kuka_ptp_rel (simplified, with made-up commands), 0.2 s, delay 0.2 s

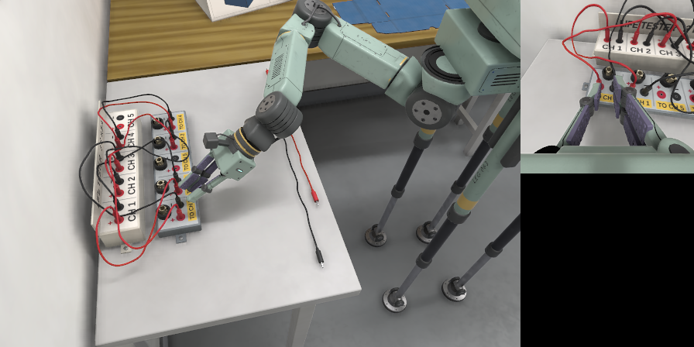R joints 44 104 -81 117 -120 70 70, 813 165 88, 76 18 -63, 22 -97 0, 20. Torso joints 569. Base. Camera 728 667 772, -7 -61 -79, -99 12 0

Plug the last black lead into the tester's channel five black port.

PTP_REL {A1 5.95, A2 -1.38, A3 4.03, A4 -1.09, A5 13.29, A6 1.60, A7 -18.01}
